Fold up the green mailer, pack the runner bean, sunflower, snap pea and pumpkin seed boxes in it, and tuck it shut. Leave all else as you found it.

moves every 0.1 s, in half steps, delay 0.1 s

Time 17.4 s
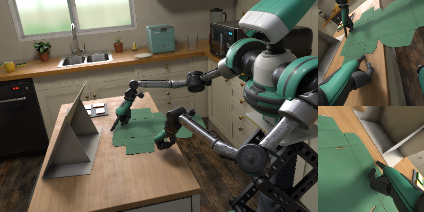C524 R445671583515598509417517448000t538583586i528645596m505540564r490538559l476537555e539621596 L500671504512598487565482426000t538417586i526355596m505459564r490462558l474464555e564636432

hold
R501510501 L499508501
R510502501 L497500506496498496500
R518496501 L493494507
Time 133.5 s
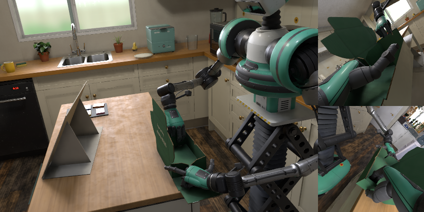C524 R510660518497600509531509405011t516534625i523560624m505559625r490544555l478542551e554618597 L514675457460583539567555451000t618462542i521456563m504455560r484360603l476463554e627632431

R504500501i500499499 L497526503502502504500m500502505r495497497
R513502504m500495498 L496524502500502508500m502502505r498490490
R516504507 Lm503502504r504489488
R511502505 Lr510489487
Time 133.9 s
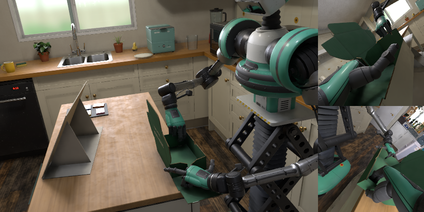C524 R512660518497600509531509405010t516534625i523560623m505558623r490544555l478542551e556617599 L513675457457582538565557450000t618462542i521456562m505455560r477357600l476463554e627632433

R506502503m501496499 Lm503502504r511493491
Lm501502504r511496494
Lm500503504r510497495
L502524504m497503504r507498496
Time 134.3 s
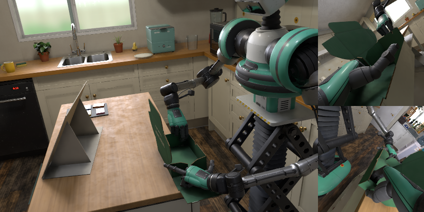C524 R514660518497600508531509405010t516534625i523560623m506557624r490544555l478542551e556617599 L513675457457582538565557450000t618462542i521456562m508455560r484351592l476463554e627632432

Lr504500500
Rm499497499 Lr500502503
Lm497502504r497506507
R494502500501502499500 Lr495506507
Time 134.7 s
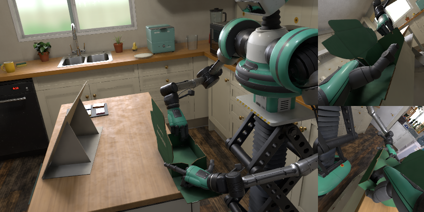C524 R514660519497600508531509405010t516534625i523560623m506558624r490544555l478542551e556617599 L513675458457582538565557450000t618462542i521456562m505455560r484350592l476463554e627632433

R489502500501504499500 Lr495506507
R484504499500504500500i499500500 Lm500502505r498507507
R479506496497502500500 Lm502502505r503507507
R480510498 Lm503502505r508504504
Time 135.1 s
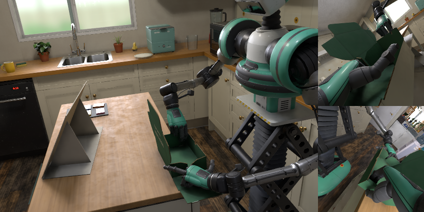C524 R512660518498600508530509405010t516534625i523560623m506558624r490544555l478542551e555618598 L513675458457582538565557450000t618462542i521455562m504455560r478359601l476463554e627632433

R489514500 Lr511498498
R494516503 Lm503502505r510492492
R496522504i501499500 Lm502502504r510491489
R496524504i501498500m500498499r499500501 Lm501503504r509490487
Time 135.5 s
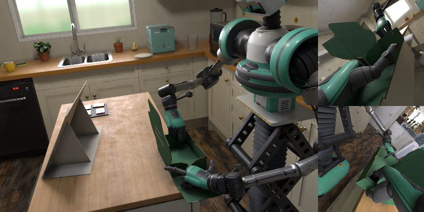C524 R511661518497600507530507405010t516534625i522560623m506557624r490544554l478542551e555618598 L513675457457582538565557450000t618462542i521455562m507455560r484357600l476463554e627632432

R495526506i500496500 Lm498503503r506491487
Lm497503502r501494491
R495524509m499500500 Lm497504502r498498498
Lm497504502r495505507
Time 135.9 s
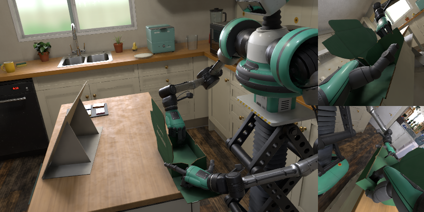C524 R511662517495600507530508405008t516533625i523557624m506556623r490543553l478542551e556618598 L513675457457582538565557450000t618462542i521456562m506455560r485349589l476463554e627632432

Rm499501501 Lm497504502r493505507
Ri500498500r500501503 L499524501501502501500m499504502r494511512
Rm501501501 Lm501503502r498509510
R494502500500500500500i500498499m501501500 Lm503503503r503503503
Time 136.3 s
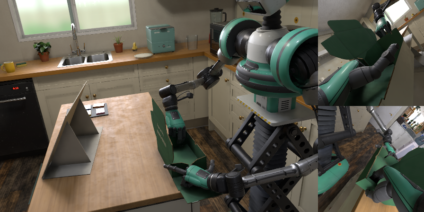C524 R511662517495600507530508405009t516533625i523557624m505557624r490543553l478542551e556618598 L513675458457582538564557449000t618462542i521456562m503456559r478357599l476463554e627632433

Rr500501504 Lm503503504r504497497
Lm503502505r504495495
Ri500497499r500500501 Lm502501506
Lm501501507
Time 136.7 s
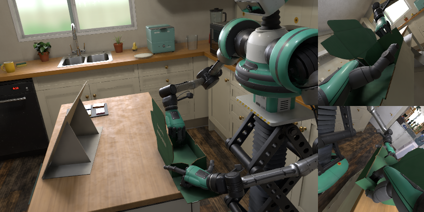C524 R510662517494600506530508405009t516533625i523557624m506558624r490544556l478542551e556618598 L513675457457582538564557449000t618462542i521455562m507456559r482356598l476463554e627632432

R499500499500500500500 Lm500501507
Ri499496499 Lm498501507
Rr500500499 Lm497501507
hold
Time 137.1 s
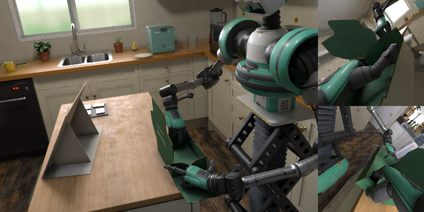C524 R510662517494600506530508405009t516533625i523556624m506558624r490544556l478542551e556618598 L513675457457582538564557449000t618462542i521455562m506455560r482355597l476463554e627632432

Rt500497499i499499498m500503500 Lm497501507
Rt500493500i500506500m500508501r500498504l501498502 Lm499501506r501500499
Ri500510501m500508501r500497506l501497503 Lr501499498
Ri500511501r500496506l500499504 Lm502502505r502499497
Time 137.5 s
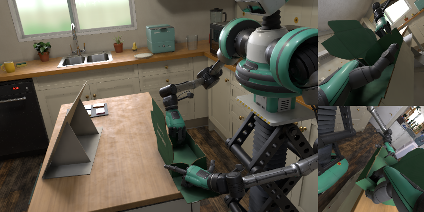C524 R510662517494600506530508405017t516529624i523559623m506563625r490543557l478540552e556618598 L513675458457582538564557449000t618462542i521455562m503455560r482356598l476463554e628632433

Rt499498500i500506501m501503500r500498507l500499503 Lm503502505r503498498
Ri501502501r500500506l501500502 Lm503502504r504499499
R497508500501500496500r500500507l501500502 Lm503502504r503502504
R499516504503502491500 Lm502503504r502504505
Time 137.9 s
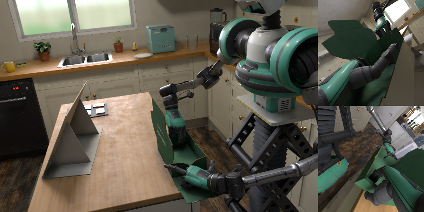C524 R510661517493600506530508405026t515527624i524567625m507567625r490540562l479539556e556618598 L513675457457582538564558449000t618462542i521455562m506455560r484354596l476463554e627632433

R499514504503502491500r499500507l500500502 Lm500503503r500504505
R500502503 Lm498503503r498504504
R499482501503502494500r499501508l500500502 Lm497503503r497501502
R492454500r500501508l500500502 Lm497503503r496499498
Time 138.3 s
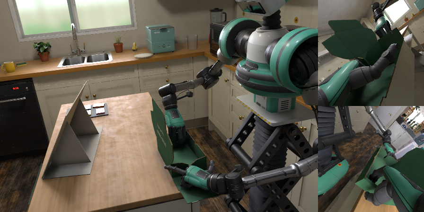C524 R511660517497600507529508405026t515526624i524567625m507567625r490540566l478539558e555618598 L513675457457582538564558449000t618462542i521456562m506455559r483358601l476463554e627632433

R487436488499502499500r500501502 L501524501m497503504r497495494
R489444459497504503500r500500499 Lm498502505r500496496
R491468434495504506500r500499497 Lm500502505r502498498
R490496420493502507500r500500498 Lm502501506
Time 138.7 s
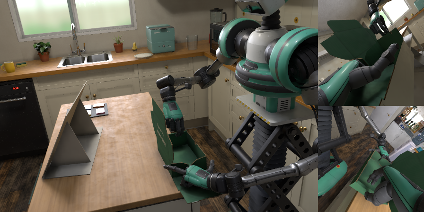C524 R509649512496600506527507404026t515526624i524567625m507567625r490541569l478539559e549618593 L513675458457582538564557449000t618462542i521455562m503456559r480353596l476463554e627632433

R492524427495500506500r500500498 Lm503501506r503496495
R496552458r500500498 Lm503501507r504495494
R497570486 Lr505496494
R497576500 Lr503496494
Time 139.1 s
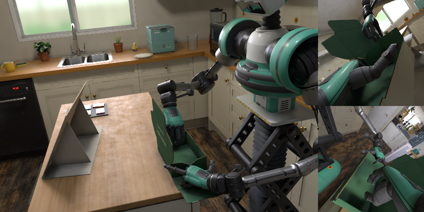C524 R508656500493600503526505404026t515526624i524567625m507567625r490540567l478539559e549621587 L513675457457582538564557449000t618462542i521455562m507455560r483352594l476463554e627632432

R499568501 Lr501496494
R497550500 Lm498502505r499500499
R497532500 Lm497502505r497503504
R496526504501502501500 Lm497503504r496507508
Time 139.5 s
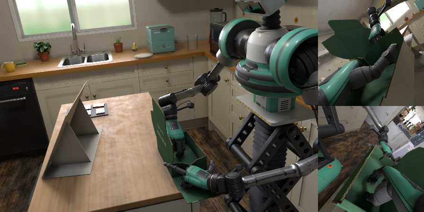C524 R508666500493600502527503404024t515526624i524564624m507567625r490540566l478539559e552623586 L513675457457582538564557449000t618462542i521455562m506455560r483350591l476463554e627632432

R495524506i500504502 Lm497503503r497510511
Ri500505502 Lm499503502r499511511
Rt501500500i500506502 Lm501504502r501503503
L497518500m503504502r502496497
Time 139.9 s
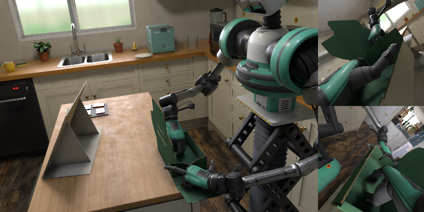C524 R508666500493600501526503403025t514526624i524564624m507567625r490540566l478539559e552623586 L513675458457582538564558449000t618462542i521456562m503455560r480361603l476463554e627632433

Ri500507502 L500502500r502495495
Ri499508503 L510490495m503503502r502496496
L532486481504498498500m503503503r502497497
Ri499509503 L553486467503494497500m501503503r504496496
